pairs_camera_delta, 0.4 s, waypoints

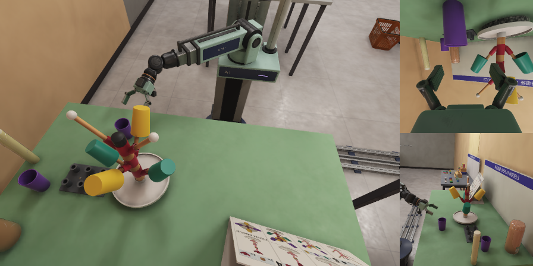R -299 -114 888, -40 90 -17, 90 36 -25, 94. Base. Camera 815, 2 -58 -82

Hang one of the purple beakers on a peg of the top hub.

position x=-46 y=+63 z=+36 rotation rx=+9.4 ry=+4.3 rz=-0.6 | base forward=+0 left=+0 turn_left=+0.0
